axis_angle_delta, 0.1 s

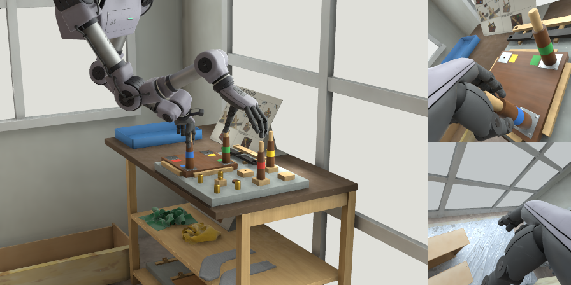R 586 -210 1235, 0 0 -100, 100 0 0, 96, tips 15 -12 123, 26 105 124, 5 106 125, -16 106 122, -40 102 103. L 166 367 1007, 1 0 -100, 23 -97 1, 34, tips 15 -23 124, 23 -72 126, 5 -71 125, -11 -40 66, -27 -38 59. Base. Camera 1164 -1990 1716, -34 90 -27, 94 35 0

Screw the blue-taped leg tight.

right position: 0.0 0.0 0.0; rotation: 0.57 0.79 0.22 0.1
left position: 0.0 0.1 0.0; rotation: 0.01 0.03 1.00 27.7; gripper: 3.4; thumb: 0.0 0.1 0.0; index: 0.0 0.0 -0.1; middle: 0.0 0.1 0.0; ring: 0.0 0.0 -0.1; little: 0.0 0.0 0.0
